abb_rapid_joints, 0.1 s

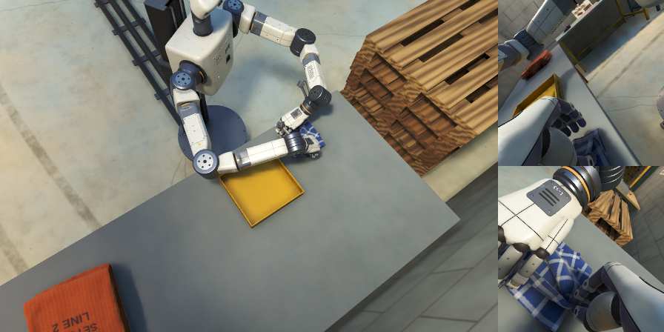R joints 79 49 -72 90 95 -65 -21, 601 -187 849, 0 -1 -100, 51 86 -1, 0, tips 15 40 124, 23 51 126, 4 44 124, -12 47 122, -28 49 109. L joints 79 9 -78 72 120 -76 -68, 482 -111 829, -11 -14 -98, 57 80 -18, 40, tips 15 -19 124, 21 -75 125, 4 -74 125, -13 -74 121, -28 -74 109. Torso joints 532. Base. Camera 613 -823 2006, -15 37 -91, 91 42 2
T_ROB_R: MoveAbsJ [79.1,48.9,-72.0,90.1,95.5,-65.4,-21.5], vmax, fine, tool0;
T_ROB_R: g_MoveTo 0.0;
T_ROB_R: Set_thumb [15.0,39.7,124.0];
T_ROB_R: Set_index [23.2,51.2,125.9];
T_ROB_R: Set_middle [4.3,44.5,124.0];
T_ROB_R: Set_ring [-12.4,46.9,122.0];
T_ROB_R: Set_little [-27.6,48.9,108.8];
T_ROB_L: MoveAbsJ [79.3,9.3,-78.4,72.0,120.2,-76.2,-67.8], vmax, fine, tool0;
T_ROB_L: g_MoveTo 40.2;
T_ROB_L: Set_thumb [15.2,-19.2,124.1];
T_ROB_L: Set_index [21.4,-74.7,125.0];
T_ROB_L: Set_middle [3.9,-74.1,124.9];
T_ROB_L: Set_ring [-12.6,-73.9,121.5];
T_ROB_L: Set_little [-27.6,-73.6,109.0];
Set_torso [531.5];
Set_base [0.0,0.0,0.0];

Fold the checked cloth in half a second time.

T_ROB_R: Set_thumb [16.8,57.3,117.0];
T_ROB_R: Set_index [20.3,39.5,121.2];
T_ROB_R: Set_middle [4.5,43.1,123.4];
T_ROB_R: Set_ring [-12.4,47.6,121.9];
T_ROB_R: Set_little [-27.6,49.2,109.2];
T_ROB_L: MoveAbsJ [80.0,9.2,-79.0,71.9,119.4,-76.9,-67.9], vmax, fine, tool0;
T_ROB_L: g_MoveTo 34.2;
T_ROB_L: Set_thumb [15.2,-22.2,124.1];
T_ROB_L: Set_index [21.4,-71.6,124.9];
T_ROB_L: Set_middle [3.9,-70.1,124.9];
T_ROB_L: Set_ring [-12.6,-68.9,121.5];
T_ROB_L: Set_little [-27.6,-67.6,108.9];
